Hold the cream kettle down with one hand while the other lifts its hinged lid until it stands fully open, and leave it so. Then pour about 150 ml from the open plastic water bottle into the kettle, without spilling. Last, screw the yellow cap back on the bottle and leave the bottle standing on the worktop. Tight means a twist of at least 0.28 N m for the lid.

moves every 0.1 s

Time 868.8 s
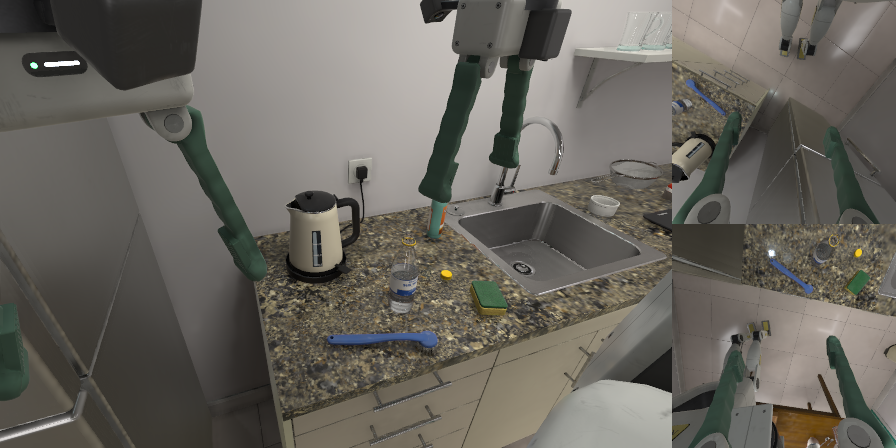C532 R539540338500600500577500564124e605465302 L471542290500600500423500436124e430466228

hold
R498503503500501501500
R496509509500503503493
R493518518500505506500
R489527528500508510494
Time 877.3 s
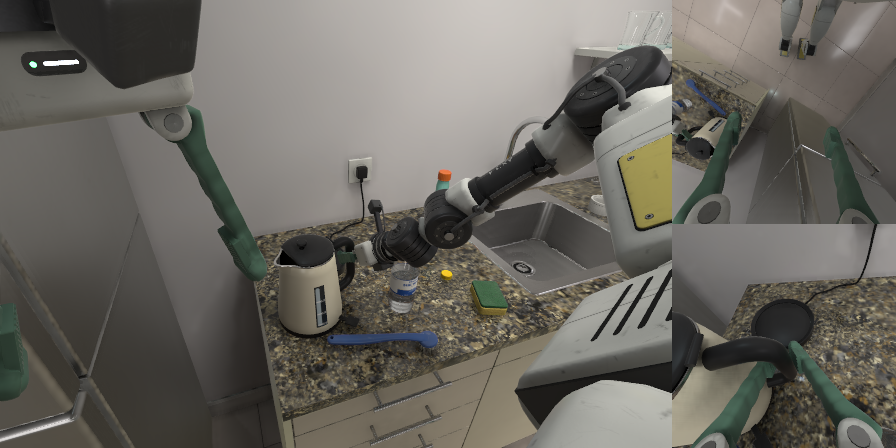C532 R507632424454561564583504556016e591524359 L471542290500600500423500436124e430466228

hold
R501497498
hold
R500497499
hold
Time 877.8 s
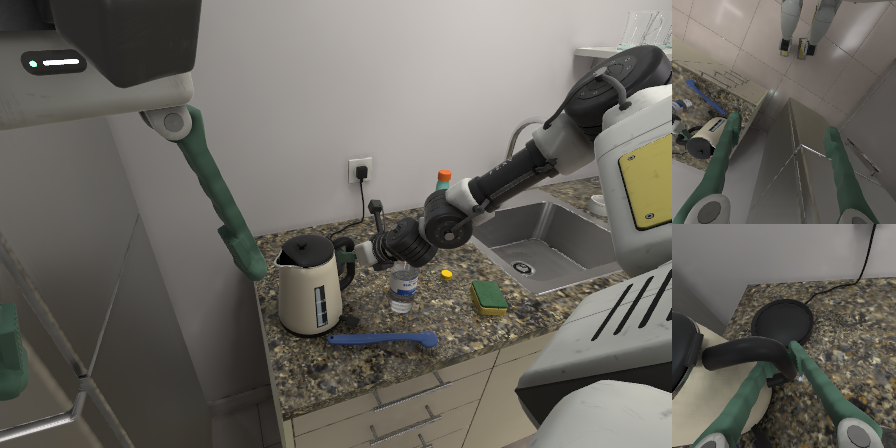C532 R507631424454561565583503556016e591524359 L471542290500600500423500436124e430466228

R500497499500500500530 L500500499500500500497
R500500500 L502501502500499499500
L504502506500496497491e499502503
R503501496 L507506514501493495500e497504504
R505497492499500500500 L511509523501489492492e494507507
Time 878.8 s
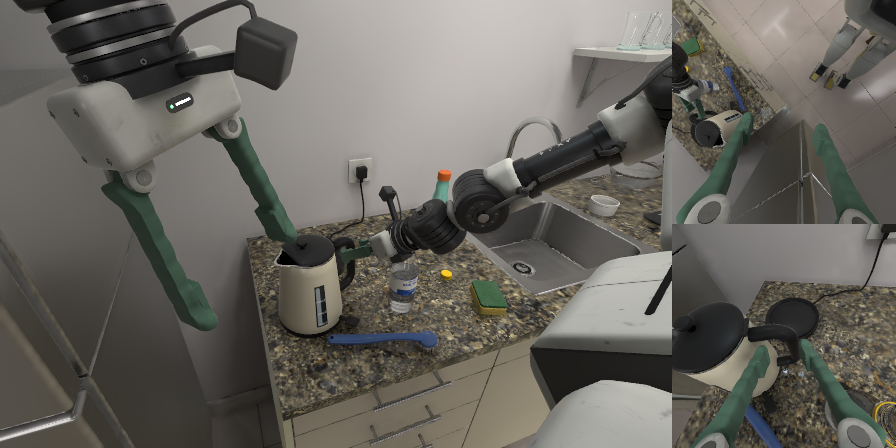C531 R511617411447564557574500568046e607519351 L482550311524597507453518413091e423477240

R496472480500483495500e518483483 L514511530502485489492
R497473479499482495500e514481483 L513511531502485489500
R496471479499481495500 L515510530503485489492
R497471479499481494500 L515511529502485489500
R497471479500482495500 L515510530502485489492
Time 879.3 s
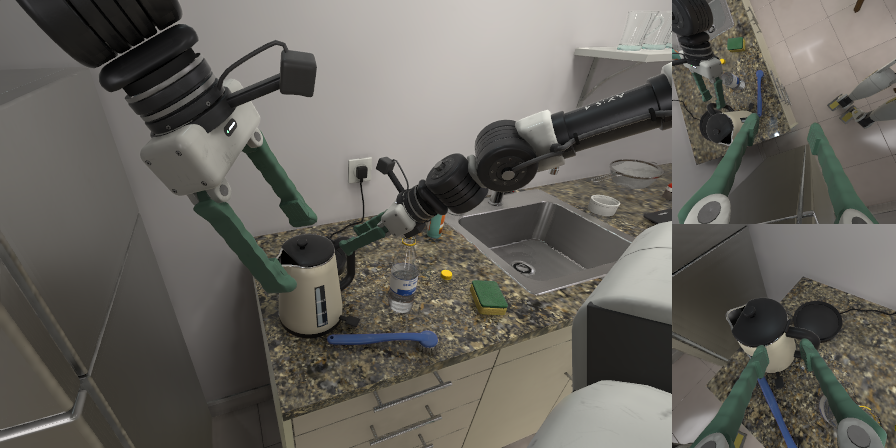C532 R509602399438569536546495589049e614508342 L490556327540590519485527405073e417491249

R496472479500482495500 L514511530502485490500
R496472479499482495503 L514511530502486490492
R495475484499482495500e489475492 L510512530503486489500
R492482490499481495500e482479499 L504515529503485489492
R487490498499481494500 L495517529502485489500
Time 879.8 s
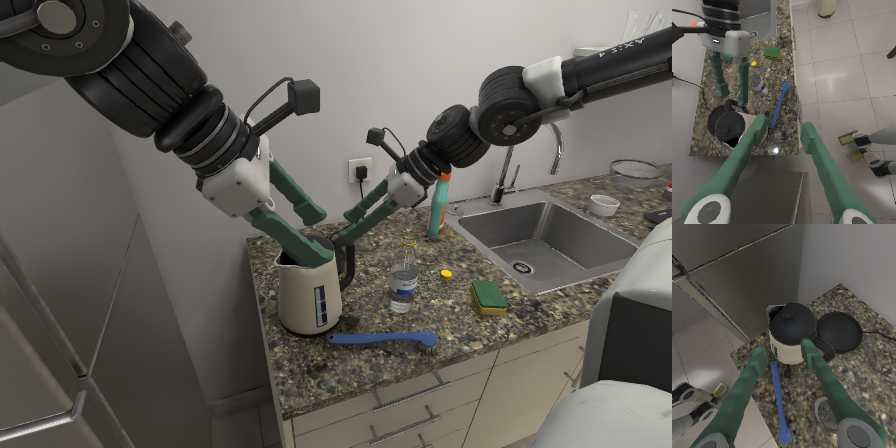C531 R506589391436576513512493599052e611496337 L495563344549580535518530406053e413506257

R484497505499482495500 L489520530502485489491
R482501510499482495500 L485522531502485489500
R483503511500482495500 L485522530502485489491
R482503511500482496500 L485522529502485490500
R483503510500482496503 L485522528502485490492
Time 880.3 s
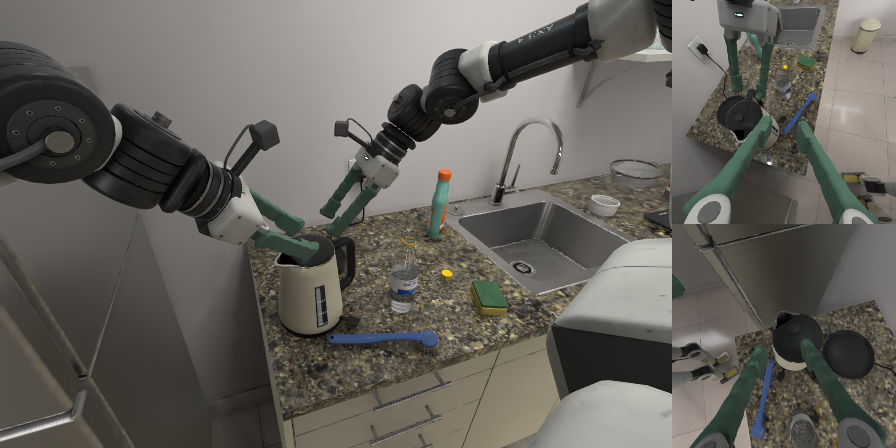C532 R496590396443582490476495597052e590493346 L487575360552568551549525417034e405524259

R483502510500482496500 L484521529502485490500
R483502511500482495504 L484522529502485489492
R484503511500483495500 L485522529502485489500
R483503510500484496500 L485522529502485490492
R487502508500486497500 L485521529502485490500
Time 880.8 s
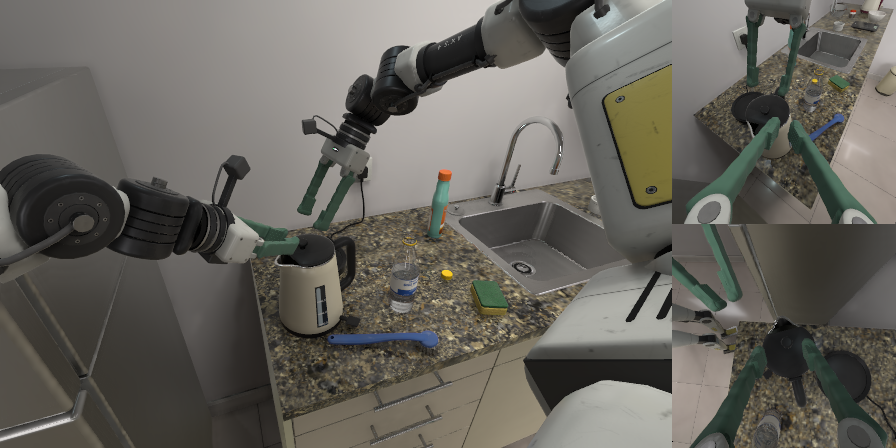C532 R487591401457586473445499584056e565497353 L479588377548556568575514435014e402542260

R492502506500490498500 L485522529502485490494
R496501503500495499500 L485521529502486490500
L486520527502486490500
R500499500500500500500 L488517522502488492500
L493512515502492494500
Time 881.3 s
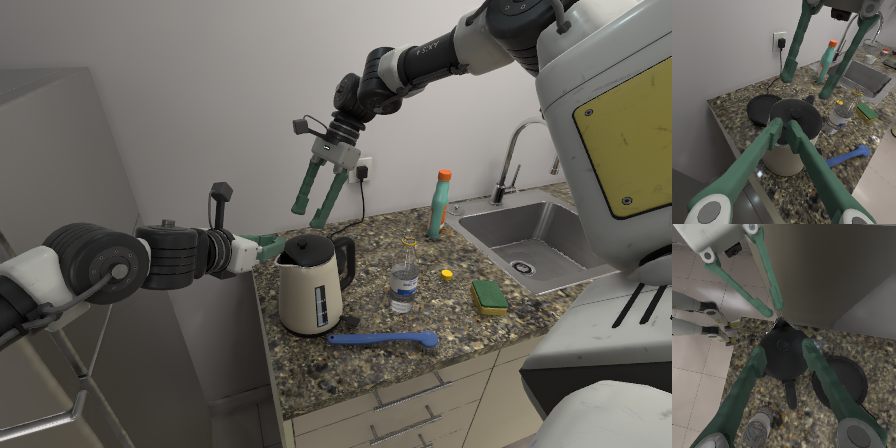C532 R485591403460587470439500580056e558500355 L471598390540547579589502454006e406558261

R500500500 L496506508501495497500
L498502503501498499504
L499499501501500500504
L500500500500500500504
L500500500500500500497
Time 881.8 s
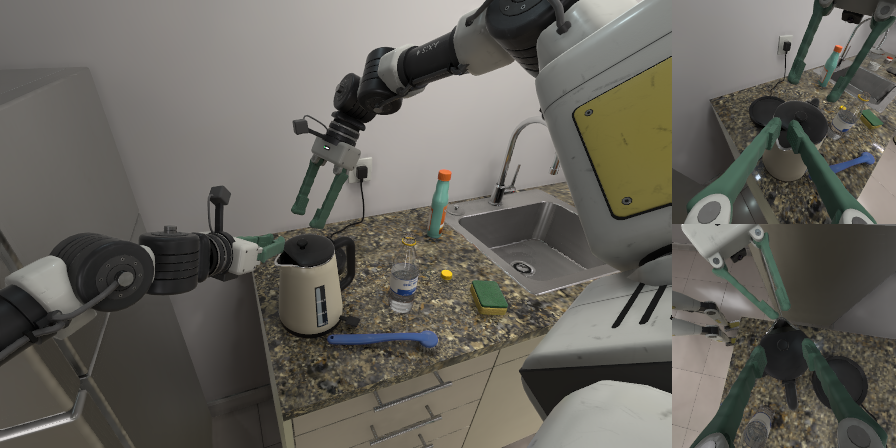C532 R485591403460587470440500580056e558500355 L470599392538545581591500458008e407560262

hold
hold
R500501500
R499504499 L501502500
R498508497500500500497 L502506501
R496515495 L504511502
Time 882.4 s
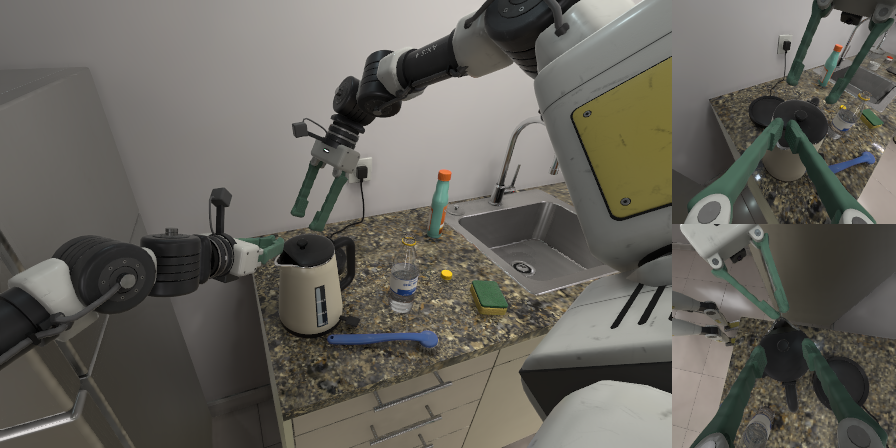C532 R485593402460587470440500580056e557500355 L470600392538545581591500458004e407561262

R493521494500501500495 L505514502
R492524493 L505514502
R493522493 L503513502
R495517494 L502511500
R497511497 L501508500
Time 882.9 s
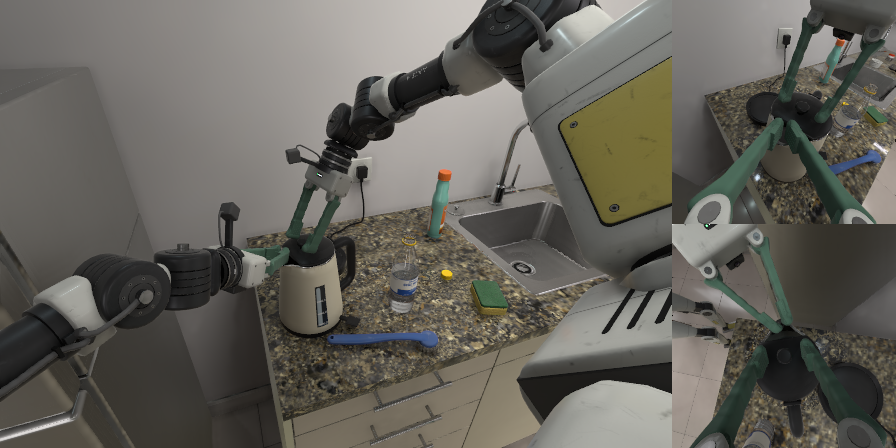C532 R481604399460587470440500580051e556505357 L472607393538545581591500458004e410565262

L501509499
R500502501 L501510499
L500510500
R500501501500500500460
R500500501500500500460
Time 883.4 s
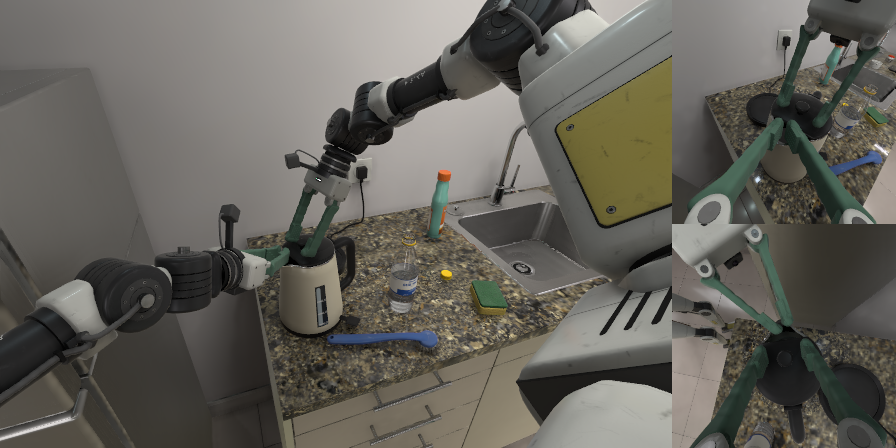C531 R481606399460587470440500580051e555505358 L472607394538544582591500458004e410566263

R500500501500500500460
R500500502500500500460
R500501502500500500464
hold
hold
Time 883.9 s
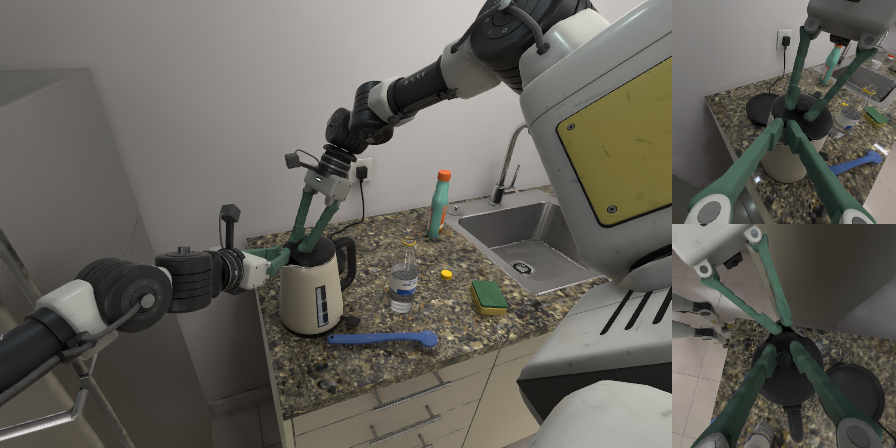C531 R481606398460587470440500580020e555505358 L473607394538544582591500458004e410566263

hold
hold
hold
R500499501 L499512500
R501498502499500501500 L499514500
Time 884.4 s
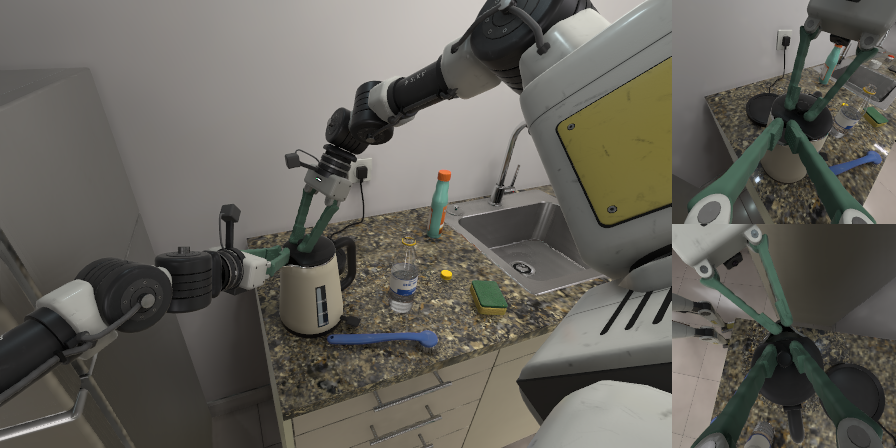C531 R481606398460587470440500580020e555505358 L473607394538544582591500458004e410566262

R502495503498500502500 L499519500
R503491504498500503500 L499523500
R504488505498500503500 L499526499
R504491505498500502500 L499528499
R503492505498500502500 L498528500
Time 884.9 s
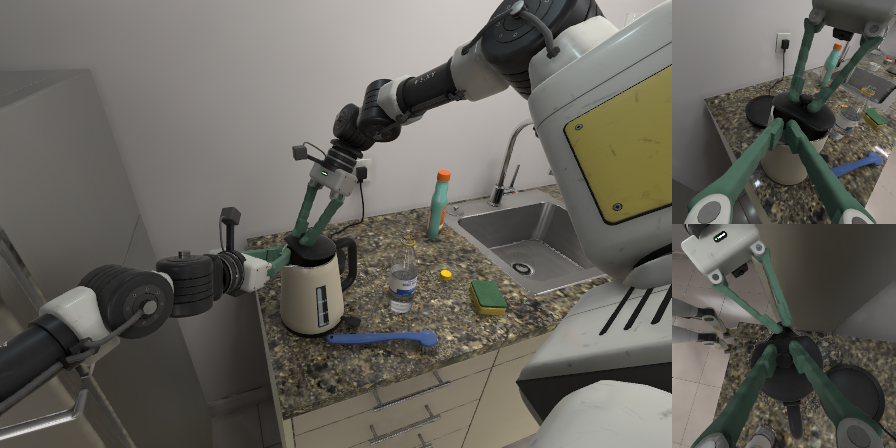C531 R483602400455583468441500581018e559507359 L473607395538541583591501458004e410567263

R503492505498500502500
R502494505
R501495504499499500500
hold
hold
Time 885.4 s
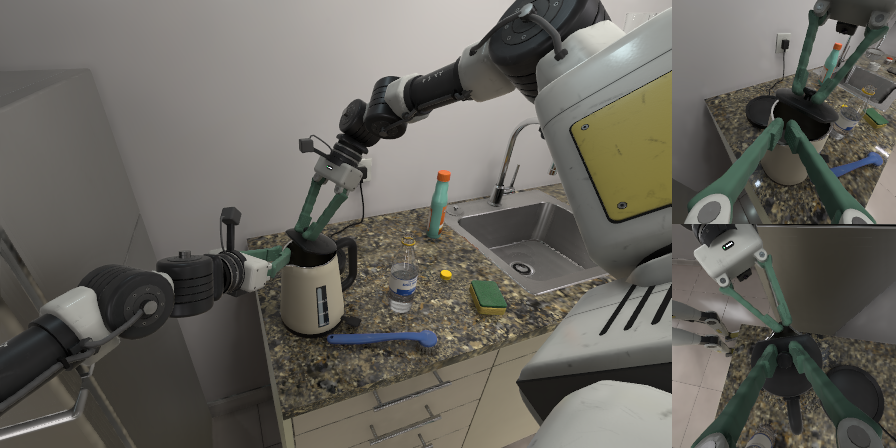C531 R484599401453581466441500580017e561508360 L473607395538541583591501458004e410567263

R499499503500500500500
hold
hold
R499502503
hold
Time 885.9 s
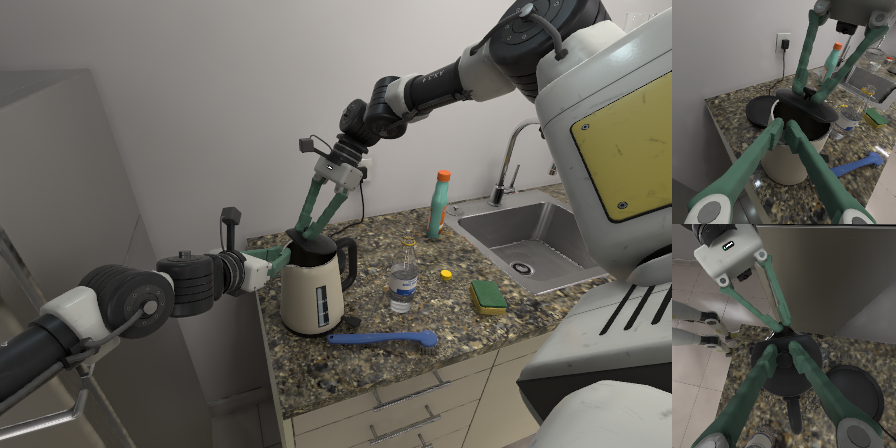C531 R484599401453582466441500580017e562508360 L473607395538541583591501458004e410567263

hold
hold
R499502503499500501510
hold
hold
R501499504
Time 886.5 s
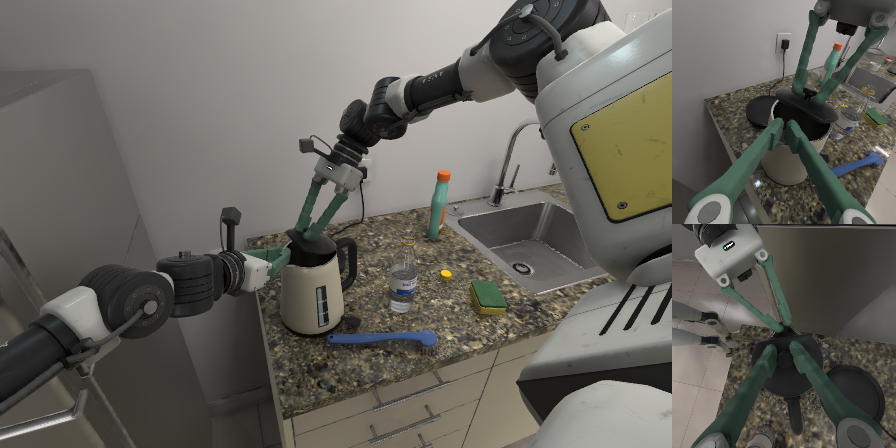C531 R484600400453581465441500580023e562508360 L473607395538541583591501458004e410567263

R502495507499500502500 L497527500
R505493508497500503490 L498525500
R509491510496500504500 L498524500
R512491512496500505500 L498523500
R513492513496500506500 L498522500
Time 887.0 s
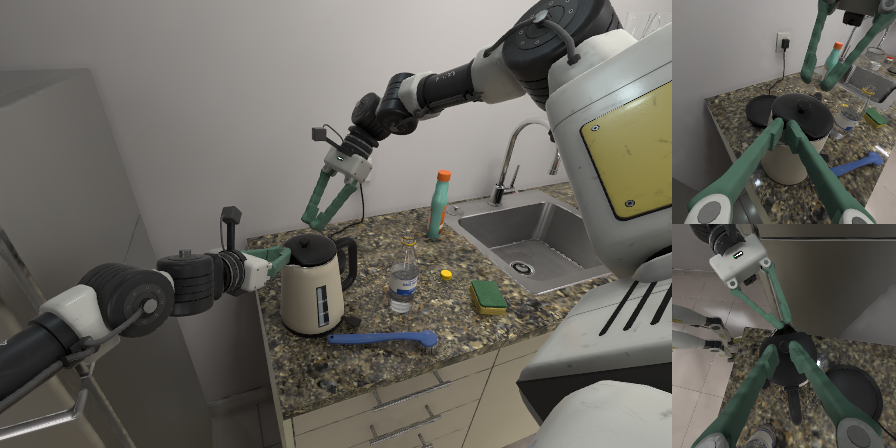C531 R488594403448577462441500581017e567510360 L473607394538542583591501458004e410567263

R512493513495500506500
R513496514495500506500
R513498514496500506500
R513500513496500505500
R511501511496500505500
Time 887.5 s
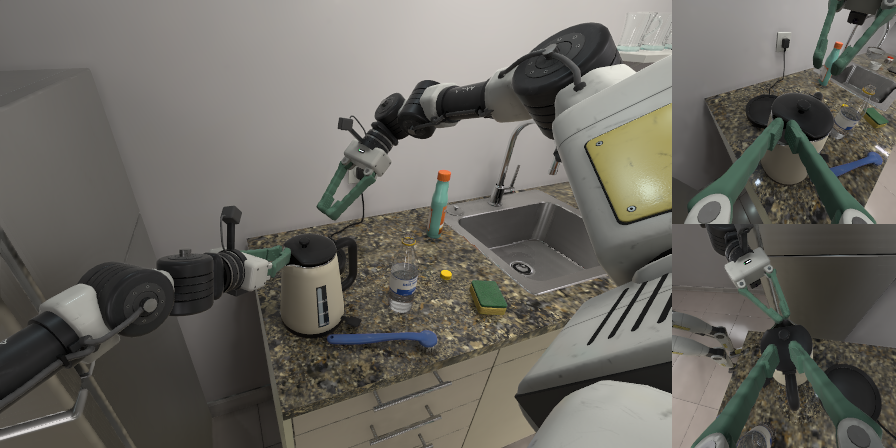C531 R496591409440567456441500580017e573520363 L473607394538542582591501458004e410566263

R509503510497500504500
R507503508498500502500
R504503506498500501500
hold
hold
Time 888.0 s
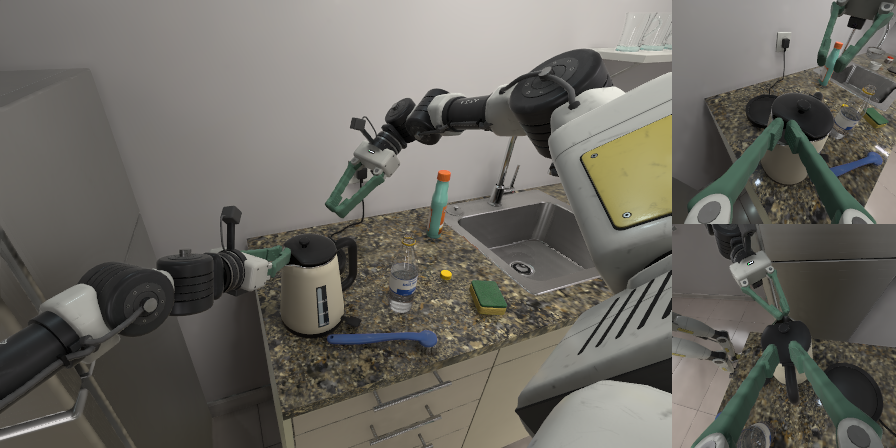C531 R499591412438563454441500580017e574526364 L473607394538542582591501458004e410567263

hold
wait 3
R499504505
R498505506
hold
hold
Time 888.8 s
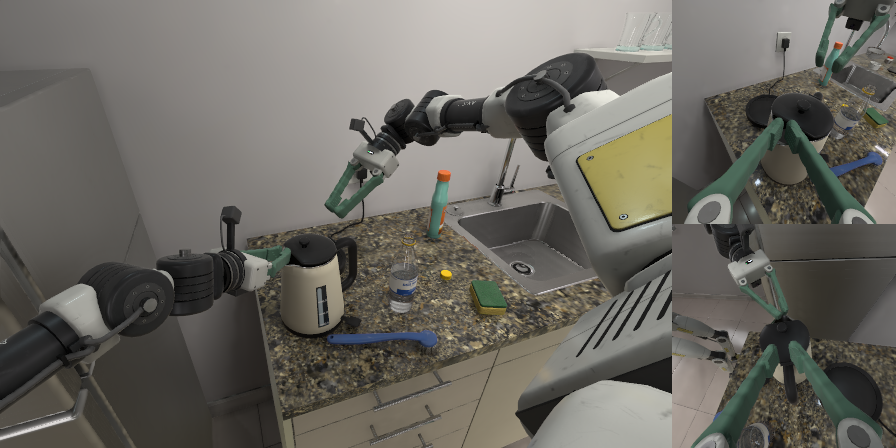C531 R499592412438563454441500580017e573527365 L473607394538542582591501458004e410567263

hold
R496503501501500498503
R493504498503500495512
R488506494506500491500
R484508491509500488510
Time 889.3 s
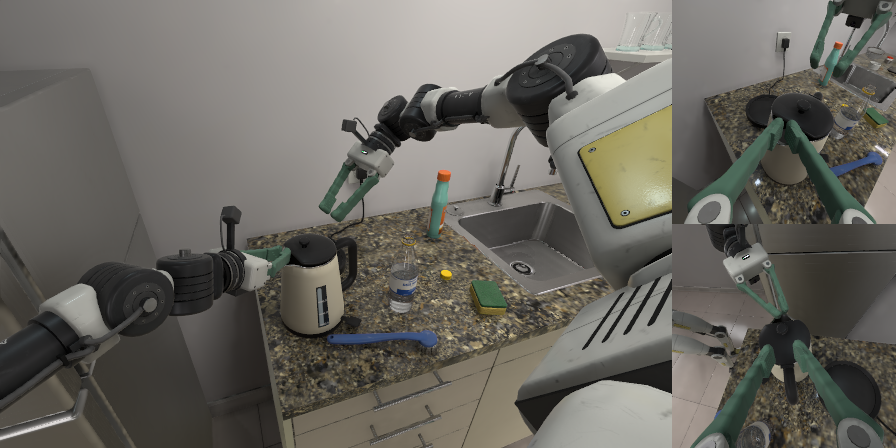C531 R496593410442570457441500580029e571520363 L473607394538542582591501458004e410566263

R482508490510501486500
R483508491510501485510
R486508494509500488500
R489507496507500491500
R490506498505501493500e486490495
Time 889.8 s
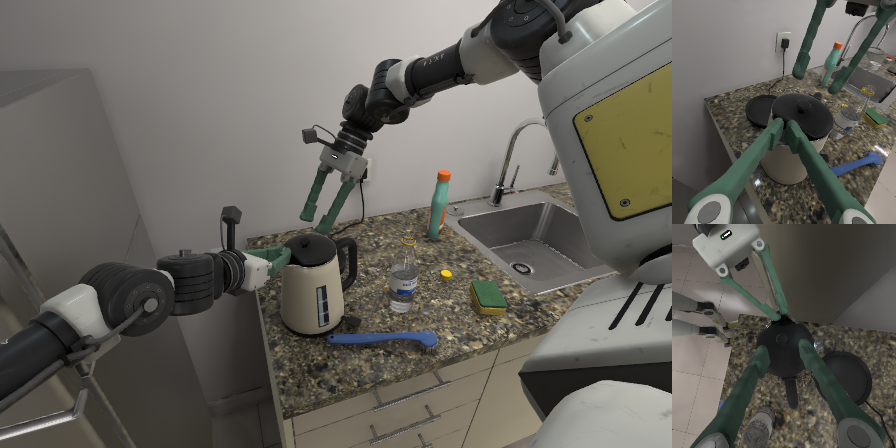C531 R488596404460587472441499581046e559501357 L473607395538542582591501458004e411567263

R491506497504500493504e491497498
R492511495504500493500e491501500
R491516496504500494500e491505502
R493519498502500496500e493509504
R495519500
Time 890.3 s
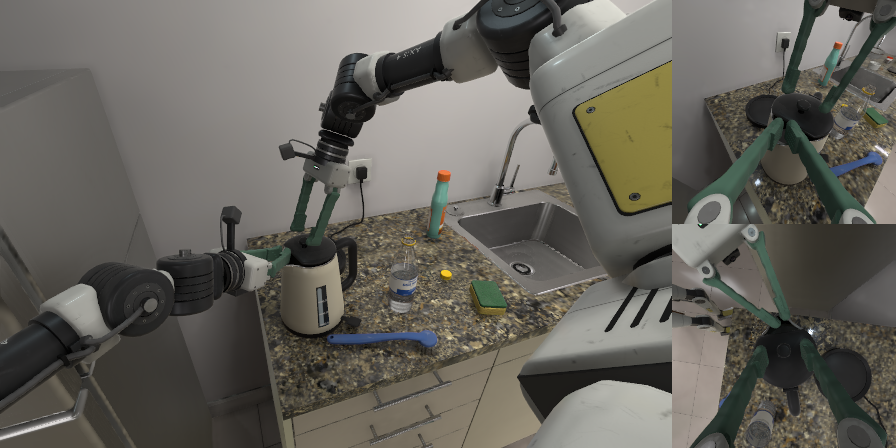C531 R484602401469593479442500581050e555503357 L473607395538542582591501458004e411567263

R497515501
R498510502
hold
hold
R499503503500500500470
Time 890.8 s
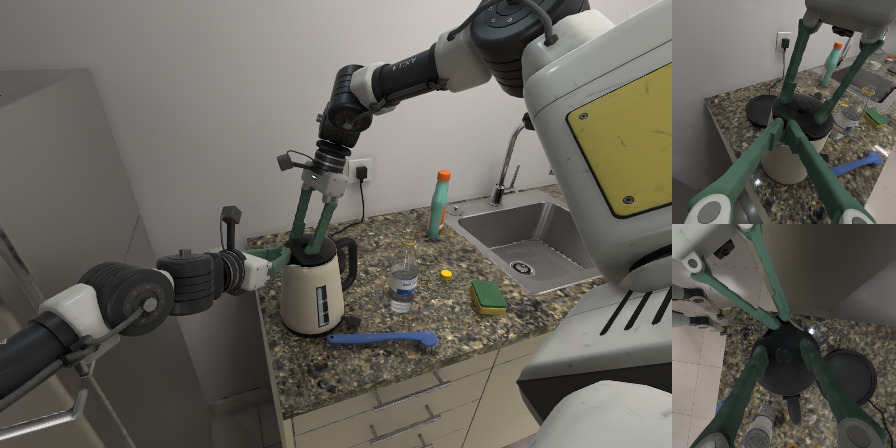C531 R483605400470593479442500581050e554505358 L473607394538542582591501458004e410566263

R499503503
hold
hold
hold
hold
